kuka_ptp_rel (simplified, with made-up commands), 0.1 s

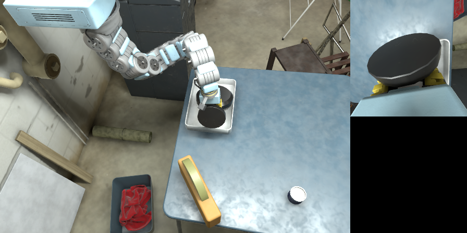R joints 5 12 -33 34 -101 -39 25, 531 -97 853, 12 -15 -98, -99 -5 -11, 17. Torso joints 137. Camera 606 -733 1888, -19 49 -85, 98 19 -11

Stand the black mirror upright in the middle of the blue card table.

PTP_REL {A1 0.39, A2 0.03, A3 -0.12, A4 -0.24, A5 0.35, A6 0.17, A7 -2.21}
GRIP(0.0)
